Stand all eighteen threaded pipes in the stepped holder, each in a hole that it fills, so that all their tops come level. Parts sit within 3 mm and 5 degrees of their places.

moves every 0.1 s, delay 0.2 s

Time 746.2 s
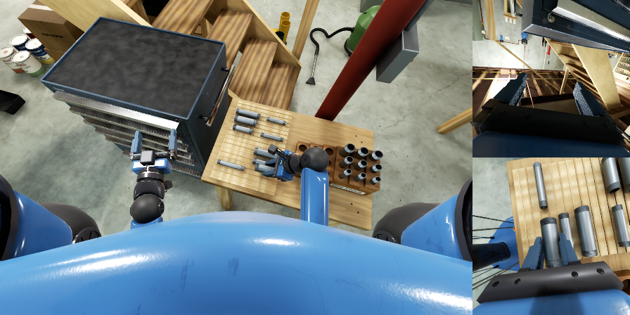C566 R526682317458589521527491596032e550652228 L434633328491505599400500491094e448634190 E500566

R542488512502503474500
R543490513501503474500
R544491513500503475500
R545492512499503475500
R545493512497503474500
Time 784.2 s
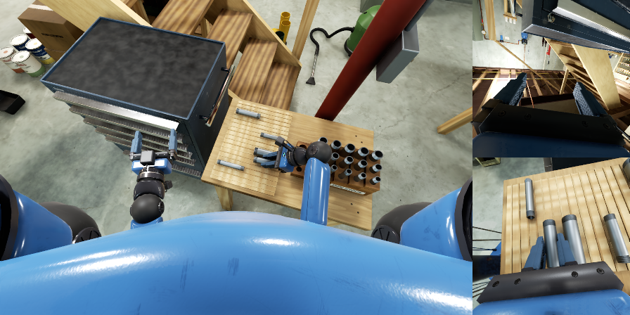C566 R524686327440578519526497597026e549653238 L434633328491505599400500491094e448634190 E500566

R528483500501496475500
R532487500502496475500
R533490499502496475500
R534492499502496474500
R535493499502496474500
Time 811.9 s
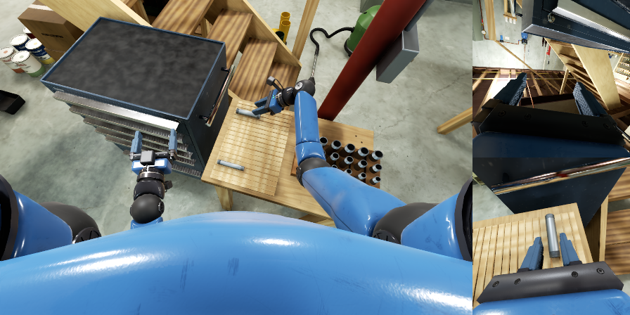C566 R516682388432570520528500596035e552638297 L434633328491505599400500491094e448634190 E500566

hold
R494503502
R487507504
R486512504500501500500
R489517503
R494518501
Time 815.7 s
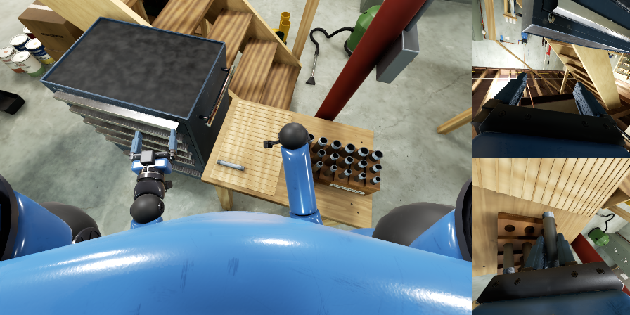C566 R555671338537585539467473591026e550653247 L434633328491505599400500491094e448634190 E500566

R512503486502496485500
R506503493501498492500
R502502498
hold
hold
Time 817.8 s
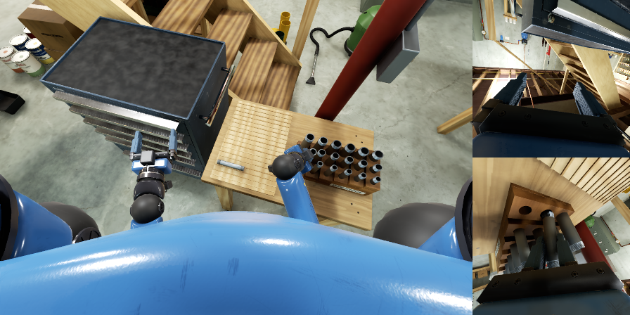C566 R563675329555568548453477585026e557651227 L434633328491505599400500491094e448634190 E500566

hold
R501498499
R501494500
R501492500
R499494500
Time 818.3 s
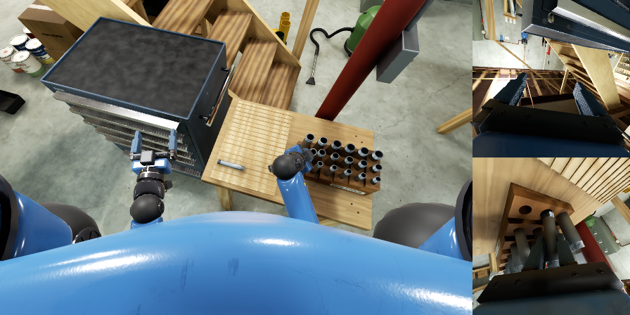C566 R564675329555568548453477585026e557651227 L434633328491505599400500491094e448634190 E500566

R499496500
hold
hold
hold
R500500499499500500500
R500500499497500503500
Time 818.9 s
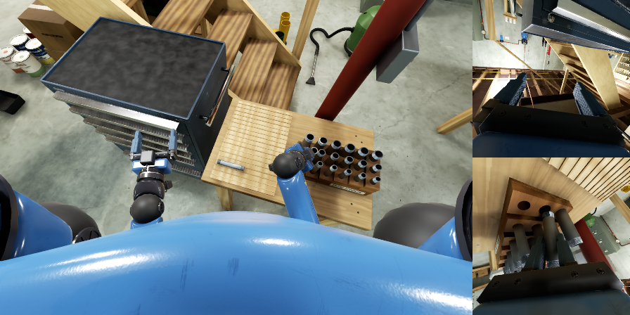C566 R564673329556568548453478585026e557651228 L434633328491505599400500491094e448634190 E500566

R499500499496499504500
R499501499
R500503500
R500505500
R500505499
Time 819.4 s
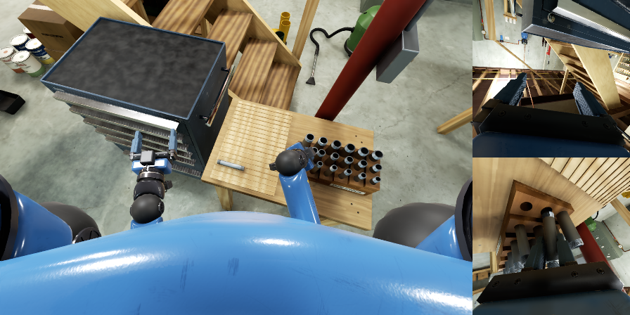C566 R563673329553572546453480586026e556651229 L434633328491505599400500491094e448634190 E500566

R500505498
R501505498
R500504500499500500500
R500503501496501498500
R499503502495501497500
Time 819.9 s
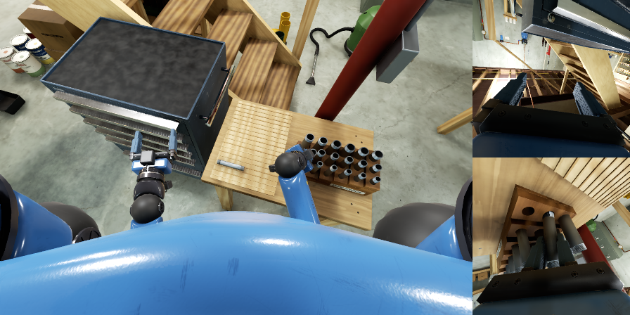C566 R563676329552572546453479586026e556651227 L434633328491505599400500491094e448634190 E500566

R499504502494500497500
R499503502494500497500
R499502502494500497500
R499502502495500497500
R499504502496500497500
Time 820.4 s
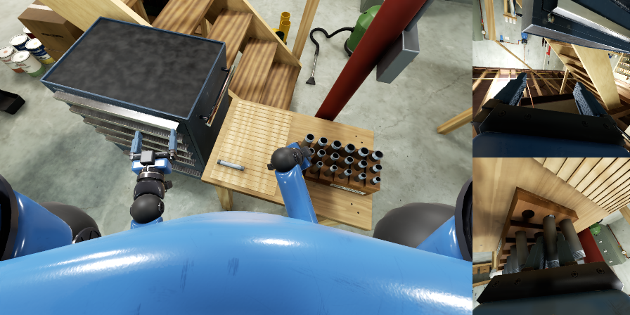C566 R563678330556573539453489588026e555652233 L434634328491505599400500491094e448634190 E500566

R499504502496500498500
R499503502496500498500
R499501502497500498500
hold
hold
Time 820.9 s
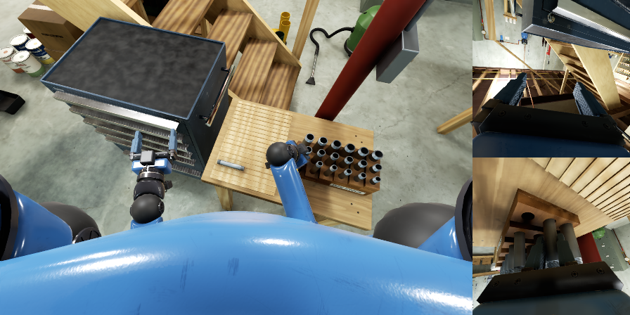C566 R562680332559573533453499588026e553653238 L434633328491505599400500491094e448634190 E500566

R501500500500500501510
R501500500500500501509
R500499500
R500498500
R500498500
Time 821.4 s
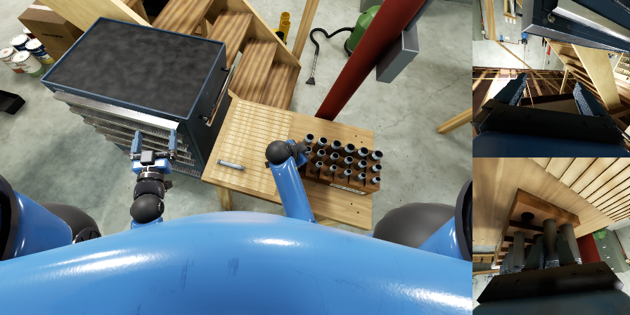C566 R562680332560574532453500588026e553653239 L434633328491505599400500491094e448634190 E500566

R499498499
R496496498
R492494496500500501500
R486492495501502506500
R480491493502504512500
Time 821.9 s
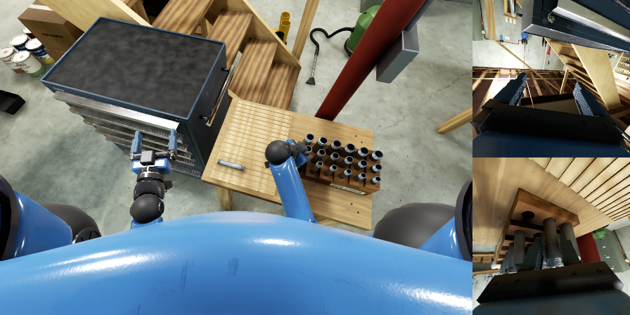C566 R561679331560574532453500588035e553653239 L434633328491505599400500491094e448634190 E500566

R472493493503506518500
R466495494504507522495
R464497495503507524500
R464498496502507525500
R464499497501507525500
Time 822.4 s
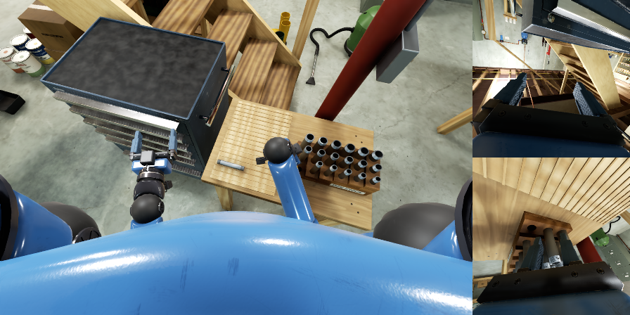C566 R548675328542585531462485591035e553653240 L434633328491505599400500491094e448634190 E500566

R464501497501506525500
R464502498500506524500
R464502498499506524500
R464503498498505524500
R465504498497505524500
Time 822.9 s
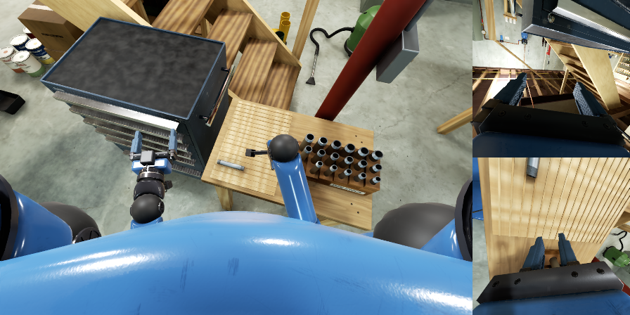C566 R529675325503595530485471594030e552653241 L434633328491505599400500491094e448634190 E500566

R465505498495506523500
R465505498494506523500
R466506499494506523500
R467507500493507522500
R470507500492508522500
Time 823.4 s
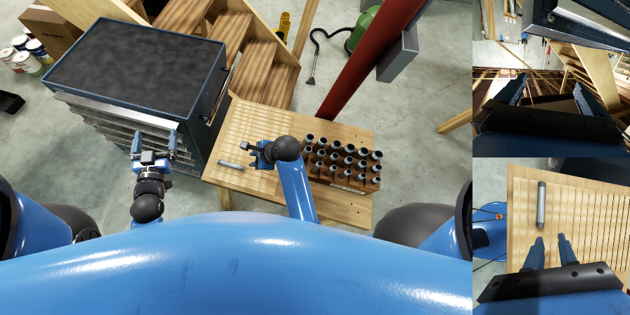C566 R509677324465590525507476597030e552653239 L434633328491505599400500491094e448634190 E500566

R475507501493508521500
R483507501494506517500
R490505501495505513500
R495503501
R498502500
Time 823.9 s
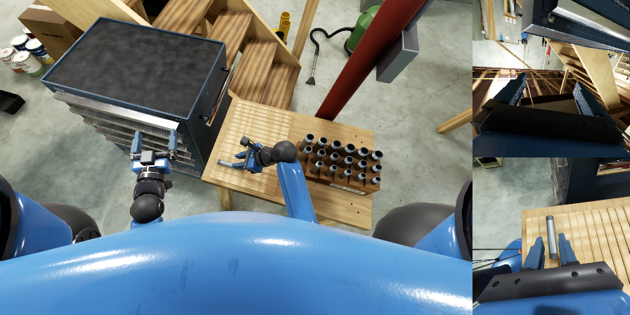C566 R494681324436575520525496597030e553653237 L434633328491505599400500491094e448634190 E500566

R499501500500500501500
hold
hold
R494503502
R487507504
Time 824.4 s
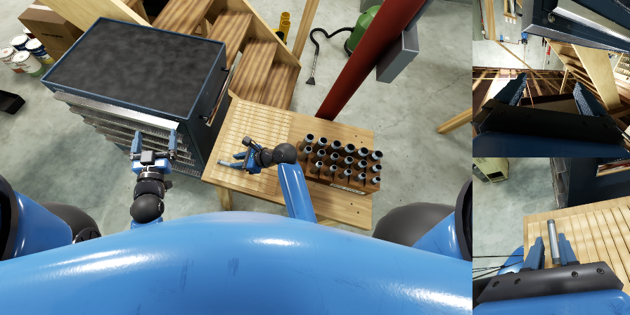C566 R493682324432571520528500596030e553653236 L434633328491505599400500491094e448634190 E500566

R487513504
R490518504
R494518503
R498515501
R500511499
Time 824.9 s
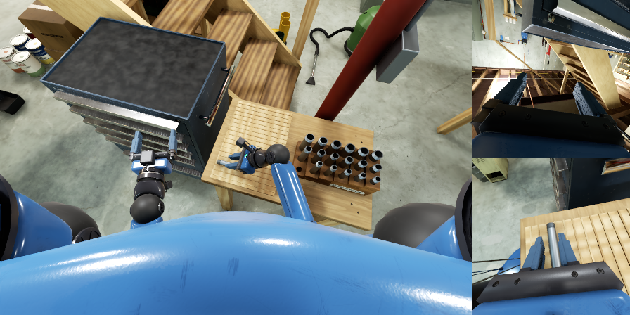C566 R488687326432571519528500596030e553653239 L434633328491505599400500491094e448634190 E500566

R500507499
hold
hold
R500500500500500500483
hold
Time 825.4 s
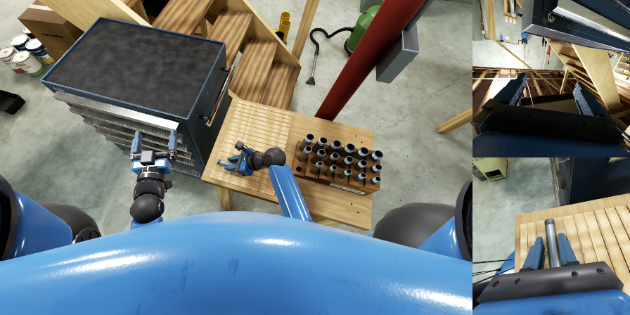C566 R487693326432571520528500596030e553653239 L434633328491505599400500491094e448634190 E500566

hold
hold
hold
hold
hold
R500499500500500500490
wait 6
R501494500
R501487500501500499500
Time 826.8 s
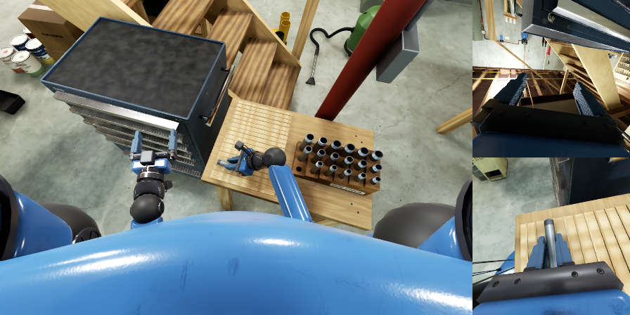C566 R487693326432571520528500596021e553653239 L434633328491505599400500491094e448634190 E500566

R504481499502498493500
R510476498503496487500
R521475497504494481500
R532477496504494477500
R539481496504494475500
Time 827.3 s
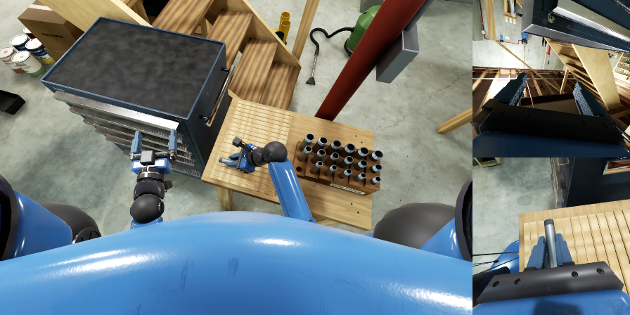C566 R490684325442579520524493597021e552653240 L434633328491505599400500491094e448634190 E500566

R543486495505493475500
R544490494505492475500
R545493494505492474500
R546495494505493474500
R546496495505493474500
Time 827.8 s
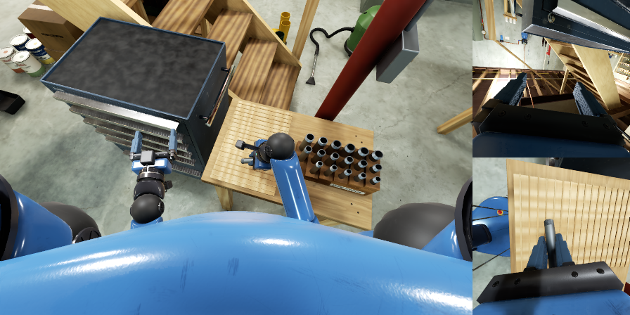C566 R513675323480595524503477597021e552653242 L434633328491505599400500491094e448634190 E500566

R547497495505493474500
R547498494505493474500
R547500494505493474500
R547501495505493474500
R543501496505493474500
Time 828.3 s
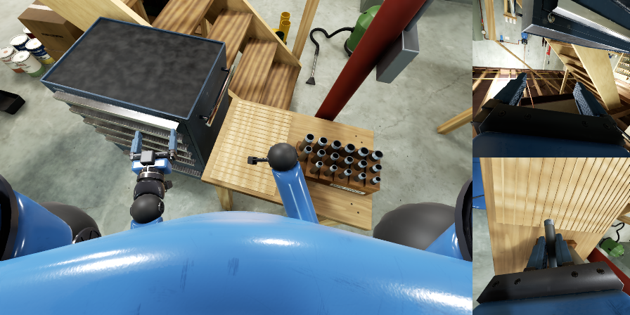C566 R538674320522592533478472593021e555653235 L434633328491505599400500491094e448634190 E500566

R537502496505493475500
R527504497504494479500
R517504498503495485500
R509503499502497492500
R503502499
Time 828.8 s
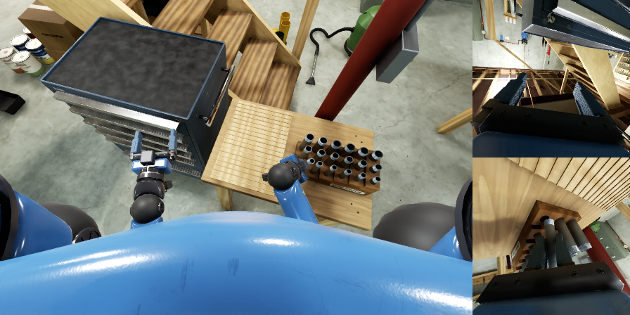C566 R558676319553572545456478587021e562649223 L434633328491505599400500491094e448634190 E500566

hold
hold
hold
R500501500
R500503500
R500505500
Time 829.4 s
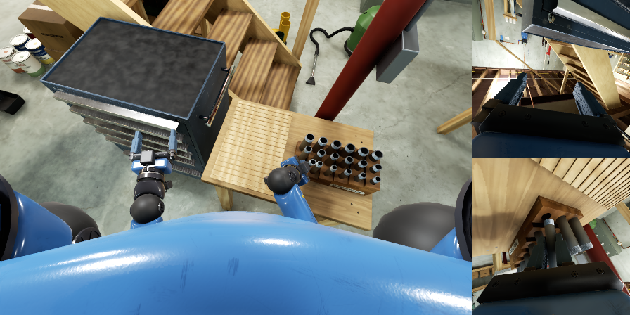C566 R559676318555569547453479586021e564649221 L434633328491505599400500491094e448634190 E500566

R500505500
R500505499
R500505499
R500505499
R500504498499500500500
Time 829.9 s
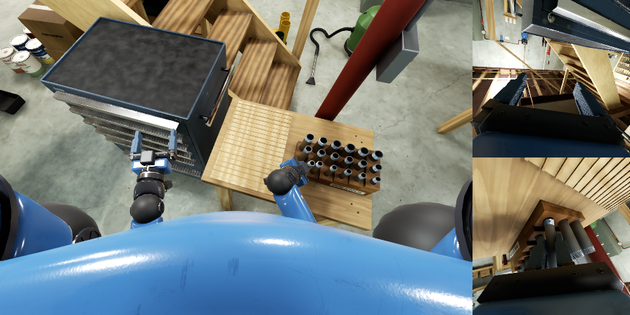C566 R559679318555569547453479586021e564648220 L434633328491505599400500491094e448634190 E500566

R500503499497500499500
R499504500495500498500
R498504501494501497500
R498504501493501497500
R498504501493500497500
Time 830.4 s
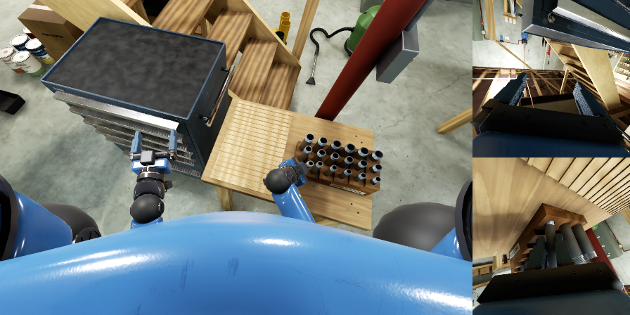C566 R559682318557570544453484587021e563649221 L434634328491505599400500491094e448634190 E500566

R498504501494500497500
R499503501494500497500
R499503501495500498500
R499503501496500498500
R499502501
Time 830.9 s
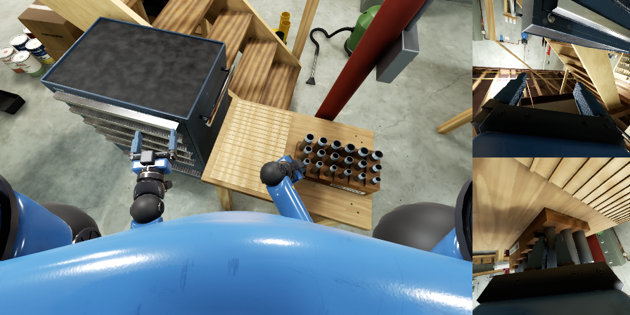C566 R558684320561571537452495588021e560651228 L434633328491505599400500491094e448634190 E500566

R499501500499500500500
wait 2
R500501500500500501510
R500500500500500500509
hold
R500499500
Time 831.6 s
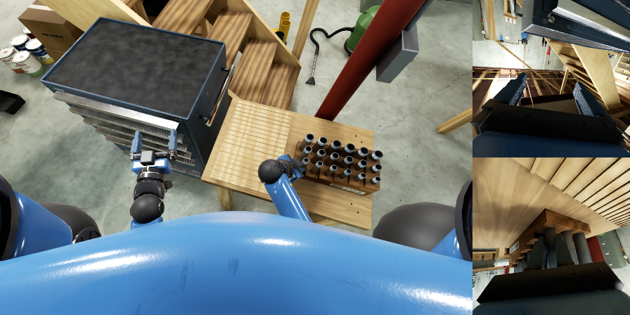C566 R558684320562570534453500588021e559651230 L434633328491505599400500491094e448634190 E500566

R500498500500500501500
R499496499
R491492496
R481487495500499500500
R471482506500495500500
